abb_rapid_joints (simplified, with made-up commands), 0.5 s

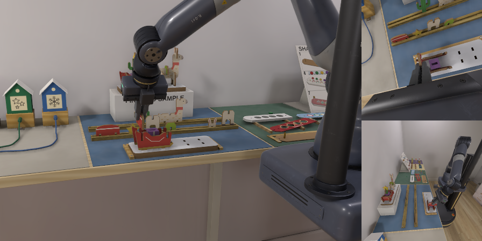R joints -64 41 86 142 -46 89, 376 418 111, 49 0 -87, 0 -100 0, 5. Torso joints 534. Base. Camera -539 629 371, 90 -32 -28, -33 -94 3
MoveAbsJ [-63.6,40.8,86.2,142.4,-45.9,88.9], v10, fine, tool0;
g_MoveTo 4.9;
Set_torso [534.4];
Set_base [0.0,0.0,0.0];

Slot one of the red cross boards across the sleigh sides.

MoveAbsJ [-63.8,41.7,86.1,141.9,-45.2,89.7], v20, fine, tool0;
g_MoveTo 0.2;
